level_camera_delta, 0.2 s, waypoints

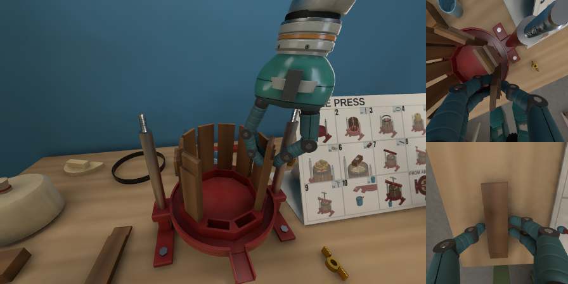R 581 327 183, 0 100 0, -16 0 99, 41, tips 0 -29 145, 12 29 147, -12 28 147. L 94 140 210, -6 100 3, 90 6 -43, 7, tips 0 12 145, 12 -12 147, -12 -12 146. Base. Head 0 28. Camera 344, 0 47 88, 100 0 0

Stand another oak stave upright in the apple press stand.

R500501500500500500479t500508499i500492500m500493500 L499508500501501499493t500470483i500526487m500524487 B500500500
